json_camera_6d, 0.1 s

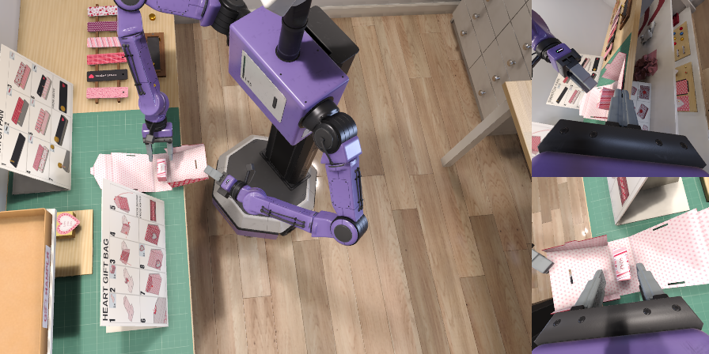R -359 -71 1658, -3 77 63, -99 6 -12, 56. L -198 -23 1691, -78 -49 40, 29 28 91, 0. Base. Camera 1638, 9 -35 -93
{"right": {"position": [-0.359, -0.071, 1.658], "rotation": [0.129, 0.631, -0.765, -0.991, 0.057, -0.120], "gripper": 0.056}, "left": {"position": [-0.198, -0.023, 1.691], "rotation": [0.561, -0.824, 0.080, 0.287, 0.284, 0.915], "gripper": 0.000}, "base": [0.000, 0.000, 0.000]}

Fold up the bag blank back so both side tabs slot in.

{"right": {"position": [-0.360, -0.068, 1.661], "rotation": [0.125, 0.631, -0.766, -0.992, 0.053, -0.118], "gripper": 0.056}, "left": {"position": [-0.198, -0.023, 1.691], "rotation": [0.560, -0.825, 0.079, 0.290, 0.284, 0.914], "gripper": 0.000}, "base": [0.000, 0.000, 0.000]}
